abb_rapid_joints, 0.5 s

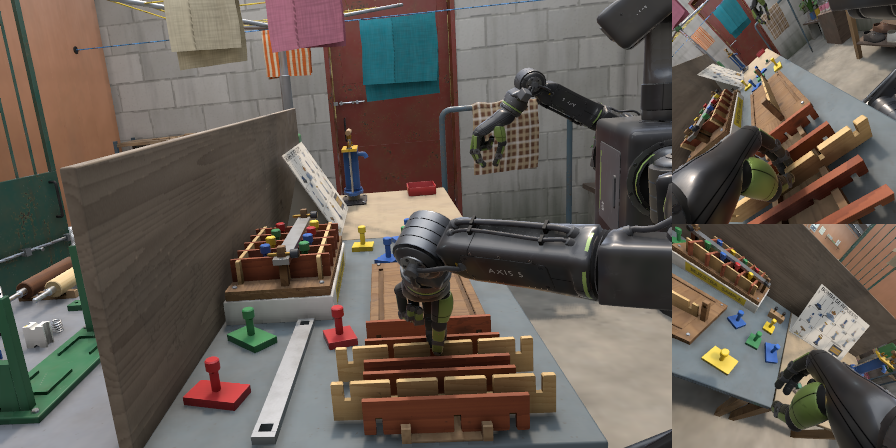R joints 98 109 -62 122 -82 85 -164, 301 -451 215, 0 0 -100, 100 0 0, 15, tips 15 32 124, 24 62 126, 6 62 126, -10 40 66, -22 39 60. L joints 85 81 -87 108 124 -66 -61, 384 299 61, 1 -7 -100, -18 98 -7, 3, tips 14 -38 124, 23 -57 125, 7 -55 125, -10 -40 61, -21 -40 56. Torso joints 281. Base. Camera 304 1047 436, 27 -93 -24, -96 -26 -9
T_ROB_R: MoveAbsJ [97.8,108.8,-62.5,122.5,-82.5,84.9,-164.3], vmax, fine, tool0;
T_ROB_R: g_MoveTo 15.1;
T_ROB_R: Set_thumb [15.2,31.8,124.3];
T_ROB_R: Set_index [23.6,62.1,125.6];
T_ROB_R: Set_middle [6.0,61.7,125.6];
T_ROB_R: Set_ring [-10.0,40.5,66.2];
T_ROB_R: Set_little [-21.6,39.4,59.5];
T_ROB_L: MoveAbsJ [85.2,81.4,-86.7,107.8,124.0,-66.0,-60.9], vmax, fine, tool0;
T_ROB_L: g_MoveTo 2.6;
T_ROB_L: Set_thumb [14.4,-38.3,124.1];
T_ROB_L: Set_index [23.0,-56.7,125.0];
T_ROB_L: Set_middle [7.2,-55.1,125.3];
T_ROB_L: Set_ring [-9.9,-40.4,61.2];
T_ROB_L: Set_little [-21.0,-40.2,55.6];
Set_torso [280.9];
Set_base [0.0,0.0,0.0];

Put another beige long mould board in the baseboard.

T_ROB_R: MoveAbsJ [97.7,109.1,-63.0,122.8,-82.7,84.3,-164.5], vmax, fine, tool0;
T_ROB_R: g_MoveTo 15.2;
T_ROB_R: Set_thumb [15.1,31.7,124.4];
T_ROB_R: Set_index [23.7,62.3,125.7];
T_ROB_R: Set_ring [-10.1,40.8,66.3];
T_ROB_R: Set_little [-21.4,39.4,59.5];
T_ROB_L: MoveAbsJ [94.1,80.4,-82.2,108.9,125.1,-73.3,-49.3], vmax, fine, tool0;
T_ROB_L: g_MoveTo 0.0;
T_ROB_L: Set_thumb [17.5,-53.1,119.1];
T_ROB_L: Set_index [21.9,-50.4,122.6];
T_ROB_L: Set_middle [6.2,-47.9,121.8];
T_ROB_L: Set_ring [-9.9,-41.3,57.5];
T_ROB_L: Set_little [-21.4,-41.4,51.9];
Set_torso [283.9];
